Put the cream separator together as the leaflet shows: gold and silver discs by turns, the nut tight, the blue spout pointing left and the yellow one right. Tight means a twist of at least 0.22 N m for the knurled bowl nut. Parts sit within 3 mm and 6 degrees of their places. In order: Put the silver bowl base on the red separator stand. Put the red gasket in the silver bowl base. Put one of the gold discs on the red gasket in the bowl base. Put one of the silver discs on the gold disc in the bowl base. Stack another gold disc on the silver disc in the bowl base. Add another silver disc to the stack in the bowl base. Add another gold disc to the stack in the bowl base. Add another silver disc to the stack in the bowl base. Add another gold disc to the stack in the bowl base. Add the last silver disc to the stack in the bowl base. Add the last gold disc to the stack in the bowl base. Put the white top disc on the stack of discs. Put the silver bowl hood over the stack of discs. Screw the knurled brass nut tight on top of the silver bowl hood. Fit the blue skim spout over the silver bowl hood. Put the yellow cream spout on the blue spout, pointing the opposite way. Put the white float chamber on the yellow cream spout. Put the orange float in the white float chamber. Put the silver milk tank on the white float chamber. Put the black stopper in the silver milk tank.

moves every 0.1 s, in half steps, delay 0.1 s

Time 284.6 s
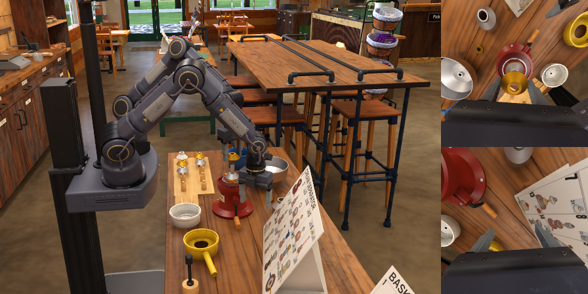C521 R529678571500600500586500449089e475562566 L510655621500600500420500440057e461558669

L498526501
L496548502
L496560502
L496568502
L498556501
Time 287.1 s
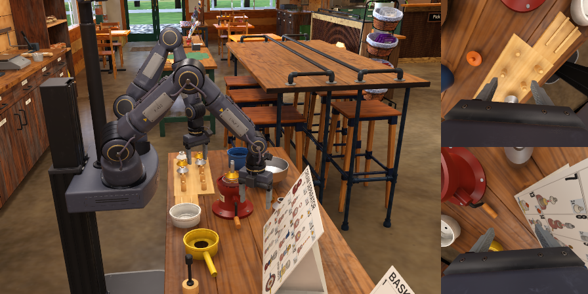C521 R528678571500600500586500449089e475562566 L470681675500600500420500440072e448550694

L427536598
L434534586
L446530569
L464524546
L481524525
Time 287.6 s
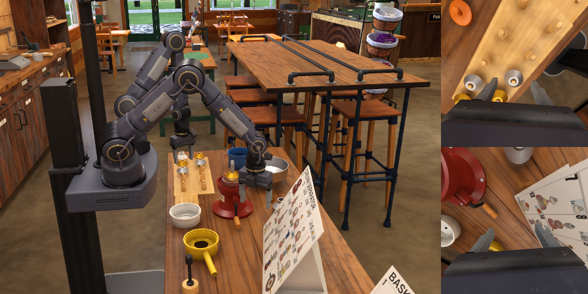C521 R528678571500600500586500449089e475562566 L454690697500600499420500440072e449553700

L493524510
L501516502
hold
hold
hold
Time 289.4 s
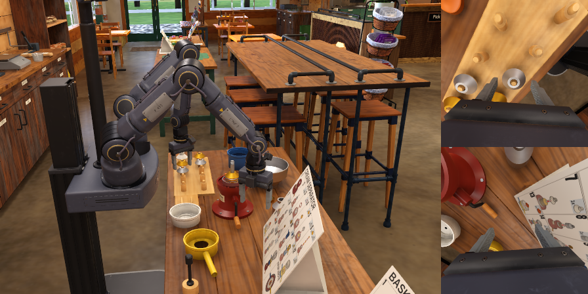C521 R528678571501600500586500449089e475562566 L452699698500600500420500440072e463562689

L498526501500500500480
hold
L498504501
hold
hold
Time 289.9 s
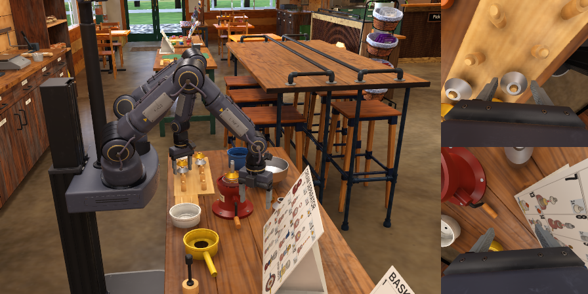C521 R528678571501600500586500449089e475562566 L452704698500600500420500440064e471571684

hold
L497496499
L497486499500500500493
L499470498500500500504
L499452498
L502436490
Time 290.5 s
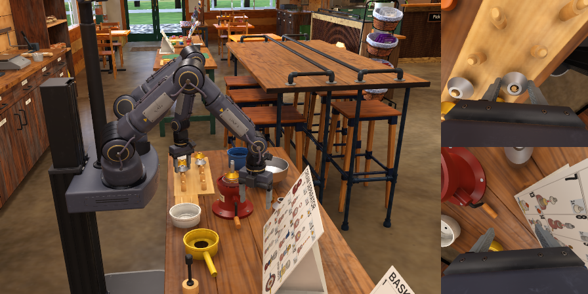C521 R529678571500600500586500449089e475562566 L452702698500600500420500440057e468567686

L516428473
L534422454e381432580
L550426433e416454537
L558432411e455472499
L565438399e483482482
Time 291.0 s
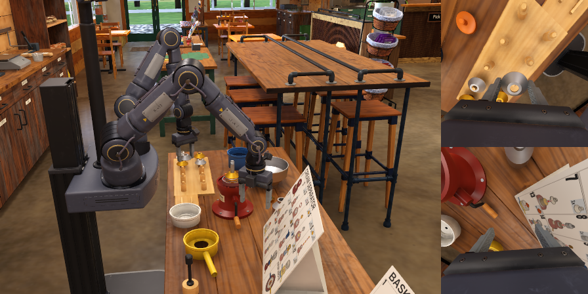C521 R528678571500600500586500449089e475562566 L459684690500600500420500440057e443549701

L569442397e503490472
L569448397e515498466
L572448398e523502463
L570452399e528506461
L573452400e533510458
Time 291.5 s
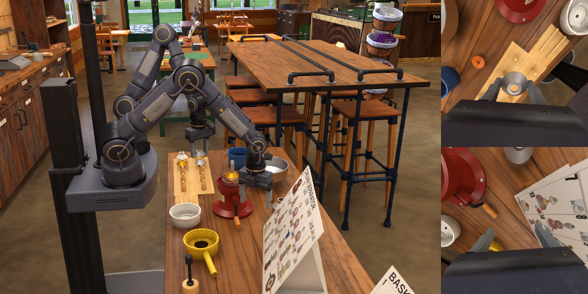C521 R529679571500600500586500449089e475562566 L477669664499600500420500440057e442547694

L573454400e538514454
L573456400e541518450
L573458400e544522447
L572460403e543528445
L563466413
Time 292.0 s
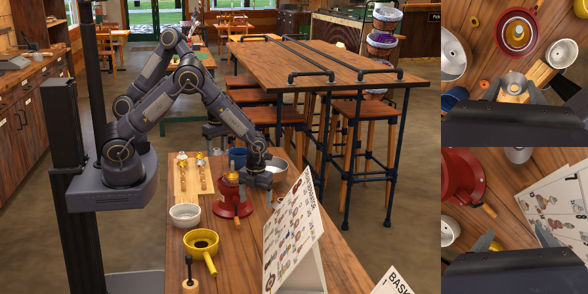C521 R529678571501600500586500449089e475562566 L496657638499600500420499440057e452550681

L555474424
L540486444
L527500463
L513512485
L503518496
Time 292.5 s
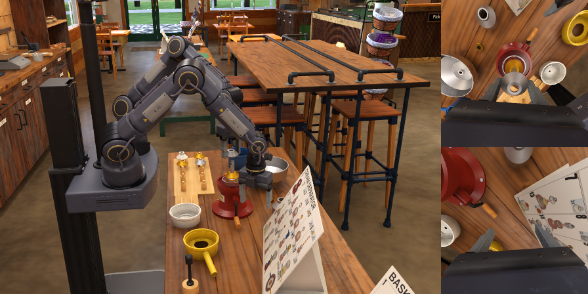C521 R529678571500600500586500449089e475562566 L509652621499600500420499440057e460557670

L499514503
hold
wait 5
L496498502
hold
L497498504
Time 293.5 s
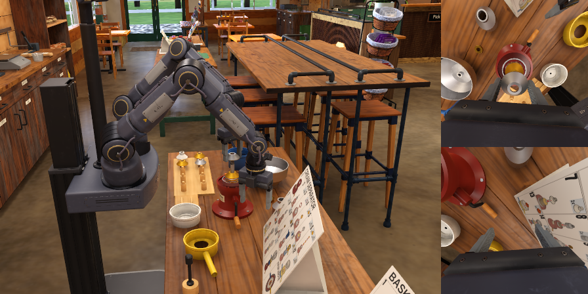C521 R529678571500600500586500449089e475562566 L510655621500600500420500440057e461558669

hold
hold
L498510501
L498524501
L498544501
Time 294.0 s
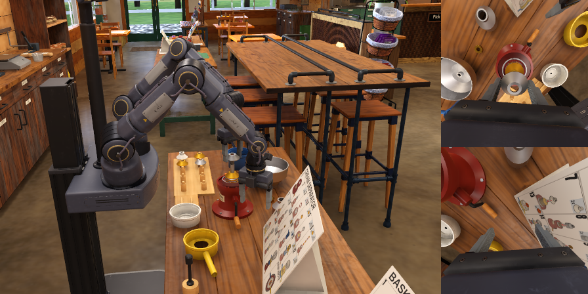C521 R528678571500600500586500449089e475562566 L510657621499600500420500440057e461558669

L498558501
L496562502
L498556501
L498542501
L498528501499500498515
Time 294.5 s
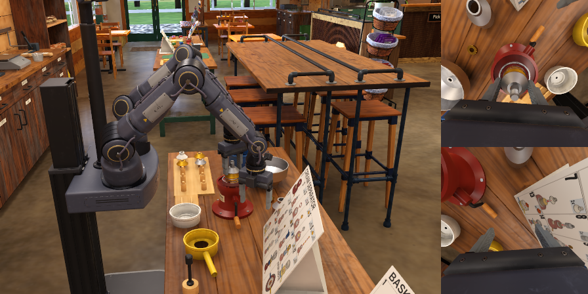C521 R529678571500600500586500449089e475562566 L510671621499600500420499440057e466564666

L498512501
hold
hold
L497498504
L490492511
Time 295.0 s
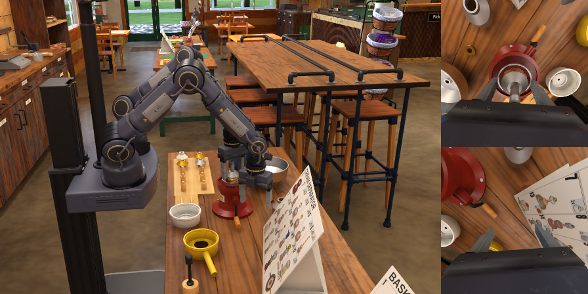C521 R529678571500600500586500449089e475562566 L510673621500600500420500440072e467566666

L481484525
L465472547
L451464569
L440472594
L433486613
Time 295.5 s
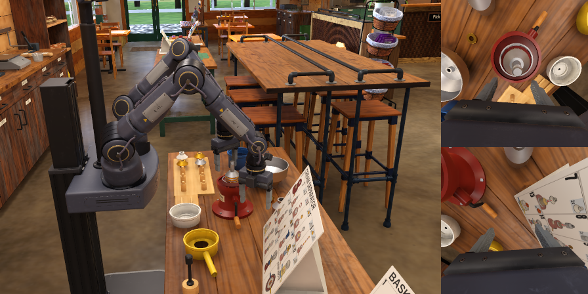C521 R529678571500600500586500449089e475562566 L502668631500600499420500440072e462559673

L434504623
L436518627
L438530628
L441534625
L439536625
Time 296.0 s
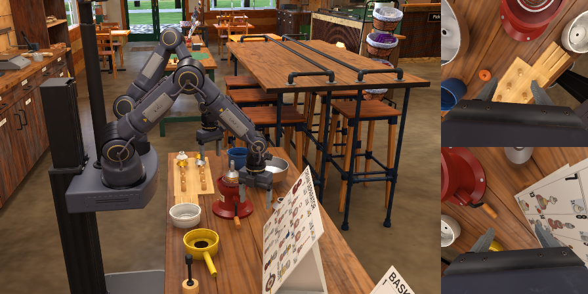C521 R529678571500600500586500449089e475562566 L486672663500600499420500440072e449550691

L438536624
L436536623
L431538622
L428536615
L423536613
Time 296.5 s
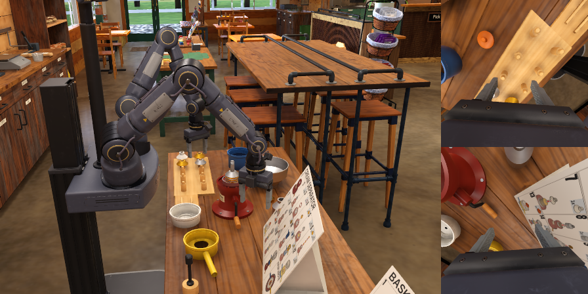C521 R528678571500600500586500449089e475562566 L469681694500600499420500440072e441551706

L422534602
L425532590
L439528568
L457524549
L477524526
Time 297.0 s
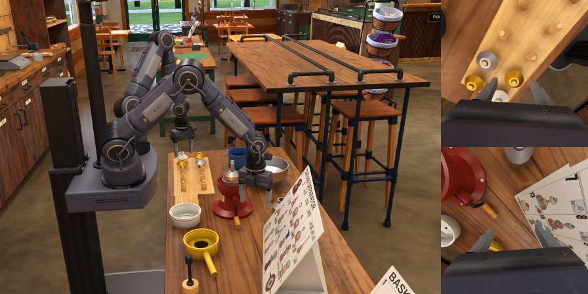C521 R528678571500600500586500449089e475562566 L452690717500600499420500440072e434554719

L491524509
L499516498
hold
hold
hold
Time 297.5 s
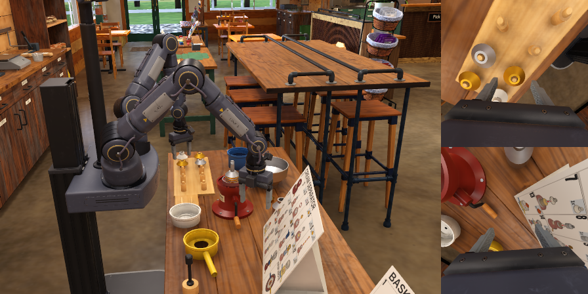C521 R528678571500600500586500449089e475562566 L450694719500600500420500440072e437558721

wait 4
L499500498
hold
hold
hold
L499508498
L499520498
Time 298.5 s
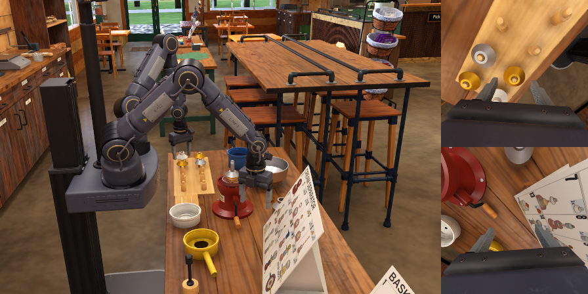C521 R528678571500600500586500449089e475562566 L450694719500600500420500440072e438558721

L499536498
L500544500
L500538500
L498524501502500499480
L497512499
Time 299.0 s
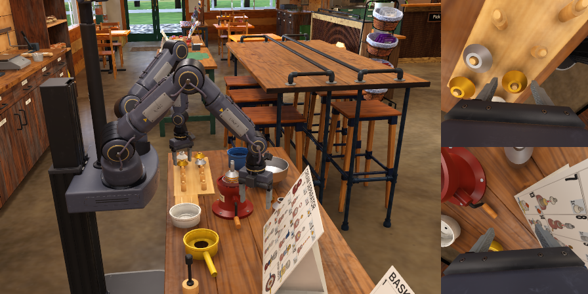C521 R529678571500600500586500449089e475562566 L450703719500600500420500440072e449566719

hold
hold
hold
hold
L498496501
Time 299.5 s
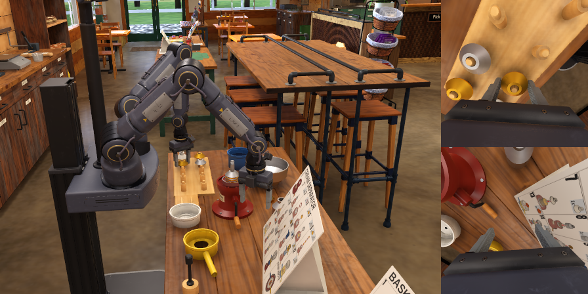C521 R528678571500600500586500449089e475562566 L450704719500600500420500440057e453567717

L498484501500500500493
L499470498500500500504
L500450496
L505434491
L520426473
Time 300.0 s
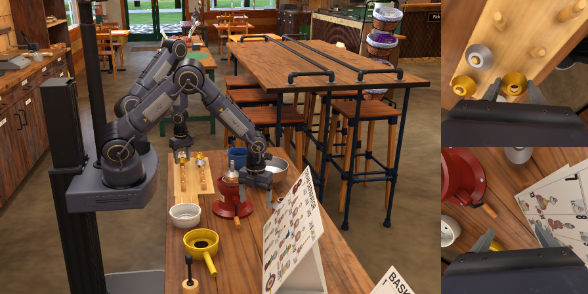C521 R529678571500600500586500449089e475562566 L451699719500600500420500440057e445562719

L538424449e438452485
L559430424e468462469
L571436410e491472462
L576444398e513482457
L574450397
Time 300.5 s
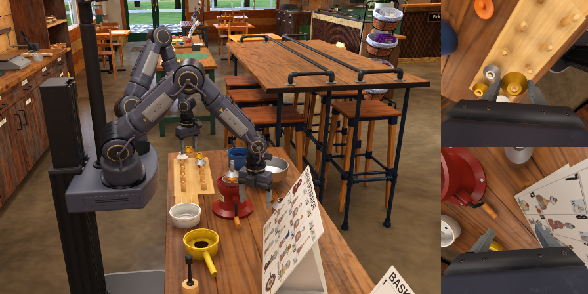C521 R528678571500600500586500449089e475562566 L462681705500600501420500440057e432550713

L573452391
L567456392
L564456391
L564456386
L561458385
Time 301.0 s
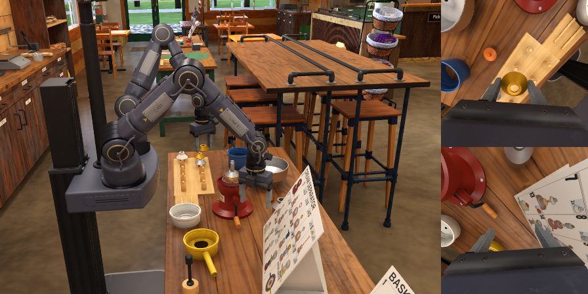C521 R529678571500600500586500449089e475562566 L481669678500600501420500440057e439548702

L558460383
L557460381
L557462381
L555464382
L553466387
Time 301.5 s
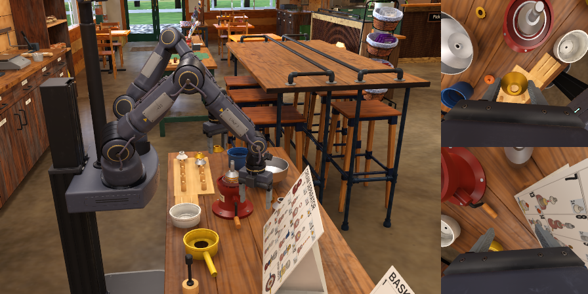C521 R529678571501600500586500449089e475562566 L496658648500600501420500440057e450550688

L550470395
L543478412
L531488433
L518500454
L510512478
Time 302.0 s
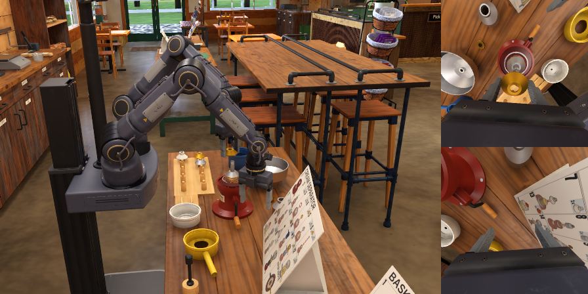C521 R529678571501600500586500449089e475562566 L508652623500600501420500440057e460557673

L503518496
L499514503
hold
hold
L498498501500498500500
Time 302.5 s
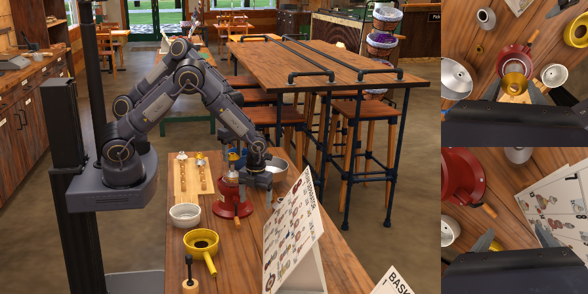C521 R529678571500600500586500449089e475562566 L510655621500600500420500440057e462559670

hold
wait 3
L497498504
hold
L497498504
hold
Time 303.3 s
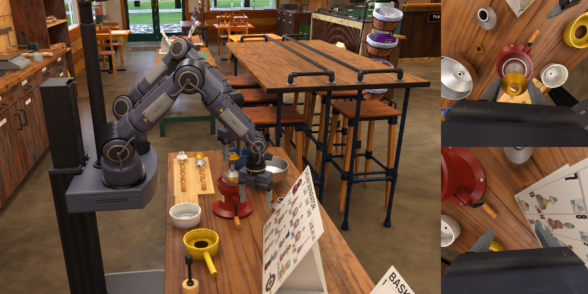C521 R529678571500600500586500449089e475562566 L510655621500600500421500439057e462559670

hold
L498508501
L497522499
L497542499
L498556501
L498560501
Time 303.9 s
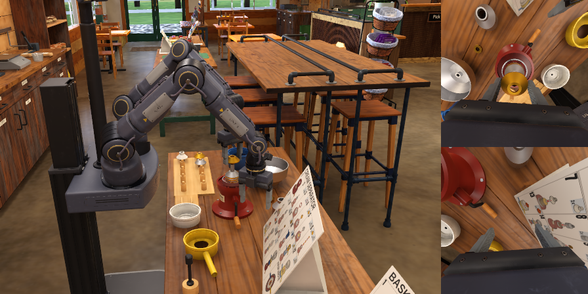C521 R529678571500600500586500449089e475562566 L510660621500600500421500439057e463560669

L499552503
L498536501
L498526501499500498515
L498512501
hold
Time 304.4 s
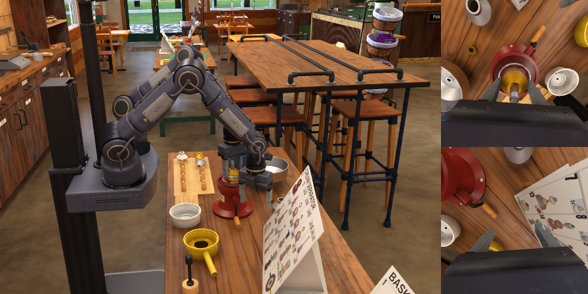C521 R529678571500600500586500449089e475562566 L510672621500600500421500439057e468565667

hold
hold
hold
L496498502
L490492511
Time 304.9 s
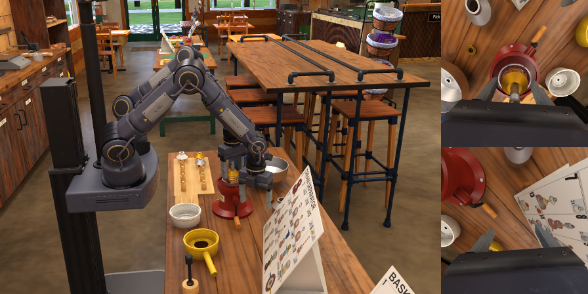C521 R529678571500600500586500449089e475562566 L510672621500600500421500439072e468566667

L482486524
L469474543
L457468560
L448476588
L447492609
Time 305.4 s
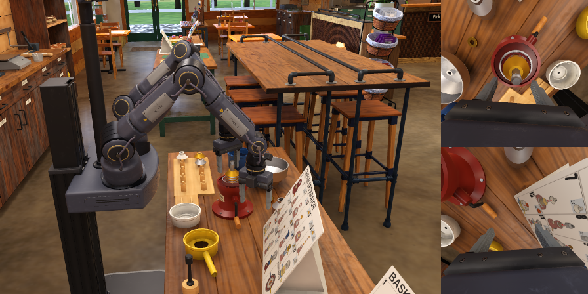C521 R529678571500600500586500449089e475562566 L505668628501600500421501439072e463560673

L451512622
L453524628
L456532629
L458532628
L459534629501500502500
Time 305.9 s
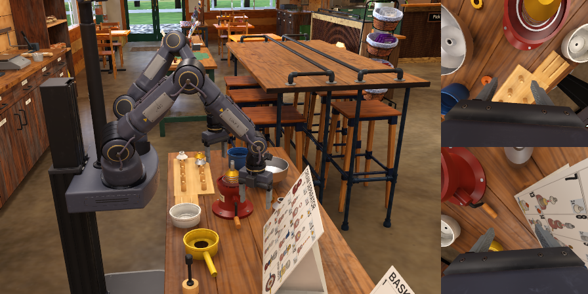C521 R529678571500600500586500449089e475562566 L492671658501600500421500439072e453553691

L460536627
L461536624
L458538628
L460536627
L459536625
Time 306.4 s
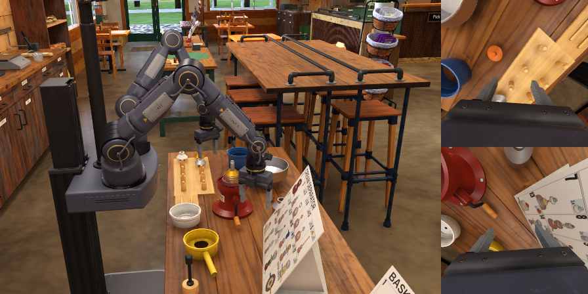C521 R529678571500600500586500449089e475562566 L482681691500600500421500439072e446554707

L464534616
L469530600
L475526578
L482524552
L490524527
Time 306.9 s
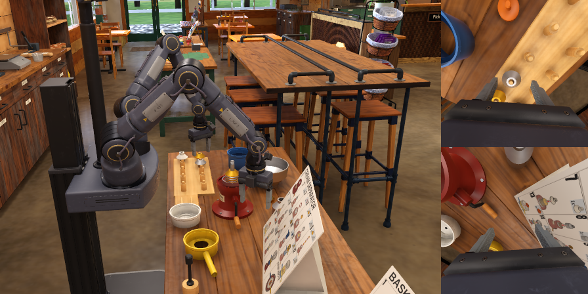C521 R528678571500600500586500449089e475562566 L474689718500600500421500439072e440560721

L495522509
L498514501
hold
hold
hold
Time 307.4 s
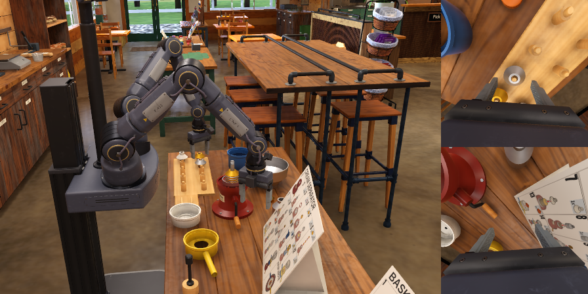C521 R528678571500600500586500449089e475562566 L472694722500600500421500439072e442563724

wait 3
L499498498
hold
hold
L499498498
hold
L499500498
L499510498
L499520498
L499536498
L497544499
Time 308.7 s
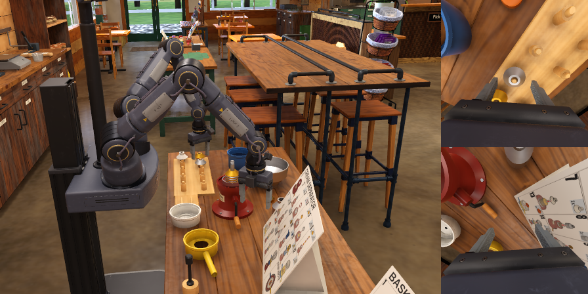C521 R528678571500600500586500449089e475562566 L473696721500600500421500439072e443564724

L497540499
L497526499500500500480
hold
L498502501
hold
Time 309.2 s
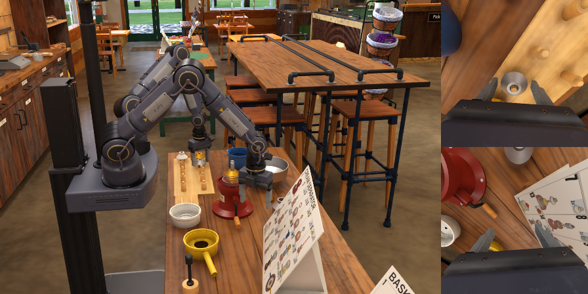C521 R529678571500600500586500449089e475562566 L473704721500600500421500439072e450570724

hold
hold
L499496498
L499484498
L499468498500500500493
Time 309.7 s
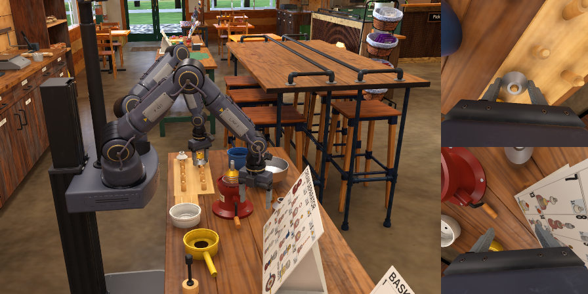C521 R529678571500600500586500449089e475562566 L473704721500600500421500439057e449570724

L498446496500500500504e458466504
L501430488
L513422461
L524422429
L535426400
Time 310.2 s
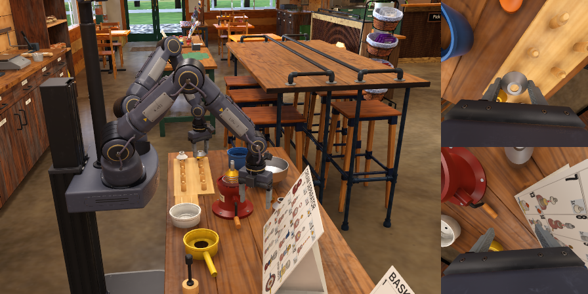C521 R528678571500600500586500449089e475562566 L474690718500600500421500439057e440561722

L540434387
L542440377
L543446374
L543448374
L545450373
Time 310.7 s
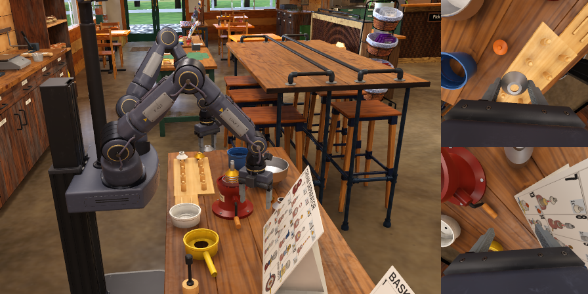C521 R529678571500600500586500449089e475562566 L484674690500600500421500439057e442552708

L544452371
L545454373
L543456374
L543456374
L543458374
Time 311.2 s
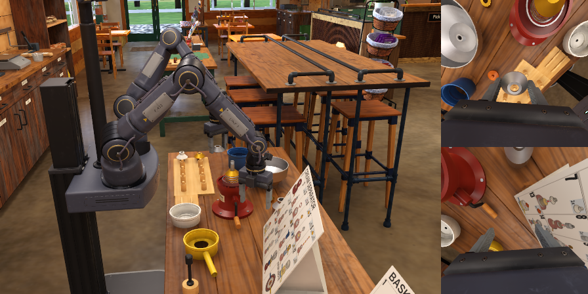C521 R529678571500600500586500449089e475562566 L496662658499600500421500439057e450551693

L543460374
L538464383
L533472401499500498500
L526484424
L518498448
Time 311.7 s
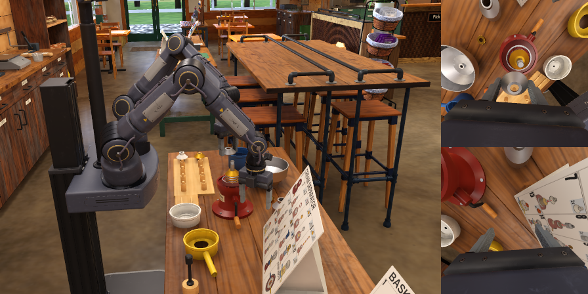C521 R529678571501600500586500449089e475562566 L507653628499600500420500439057e459556676

L508510474
L501518493
L499514503
hold
hold
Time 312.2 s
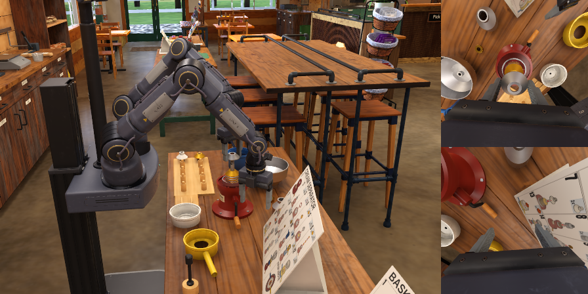C521 R529678571500600500586500449089e475562566 L510655620500600500420500439057e462559670

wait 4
L497500504
hold
hold
hold
L498508501
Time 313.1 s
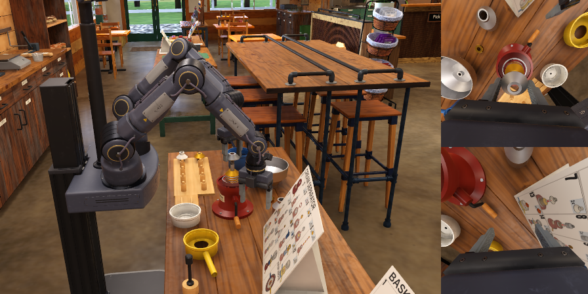C521 R529678571500600500586500449089e475562566 L510655621500600500421500439057e462559671

L498520501
L496540502
L498552501
L496556502
L498548501
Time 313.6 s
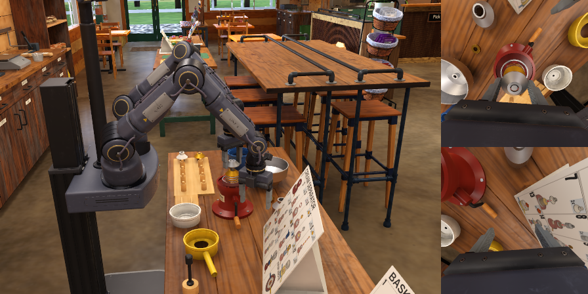C521 R529678571500600500586500449089e475562566 L510664621500600500421500439057e465562669

L498534501
L498522501500500500515
L498510501
L498502501
hold
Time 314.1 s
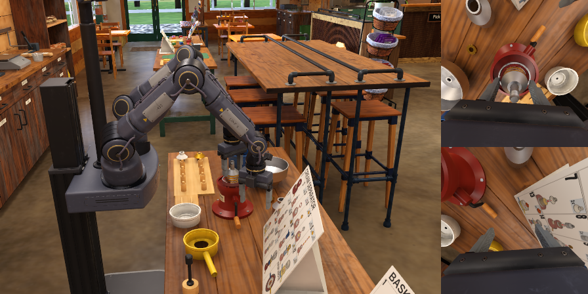C521 R528678571500600500586500449089e475562566 L510671621500600500421500439070e467565668

L497498504
L490492511
L481484525
L466472545
L454466568e462458562
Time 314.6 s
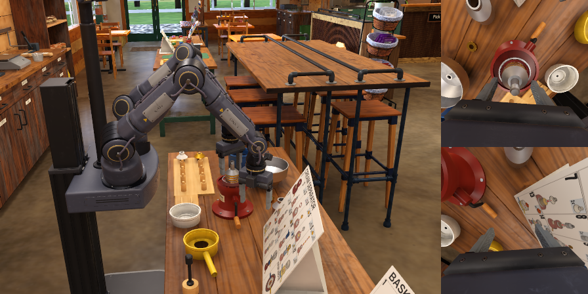C521 R529678571500600500586500449089e475562566 L507669624500600500420500439072e466563669

L449476594
L447490618
L452508628
L455518636500500500500
L459528634
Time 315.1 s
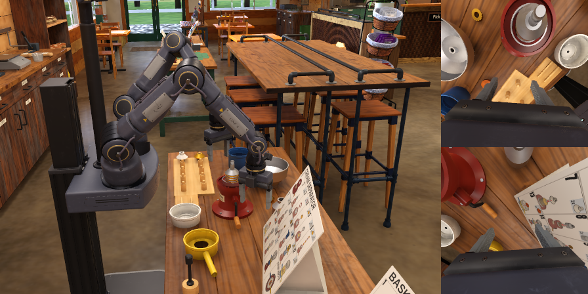C521 R528678571500600500586500449089e475562566 L495666651500600500421500439072e455553687

L461532635
L464532631
L464532631
L463534634
L465534633
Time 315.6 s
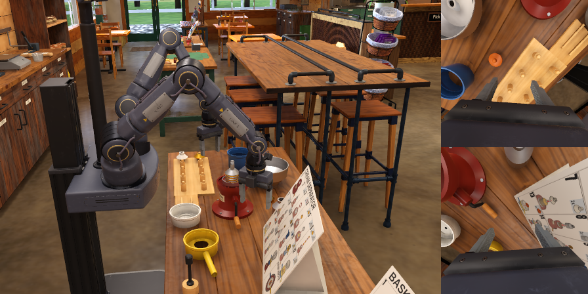C521 R529678571500600500586500449089e475562566 L486675685500600500420500439072e445552704

L464534636
L464534636
L464534631
L463534630
L465532624
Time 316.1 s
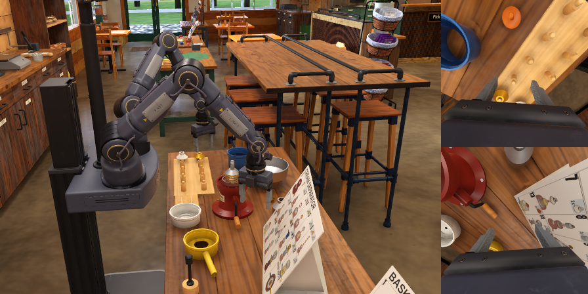C521 R528678571500600500586500449089e475562566 L476684719500600500420500439072e437557720

L471528608
L476526586
L483524559
L491522528
L496522511
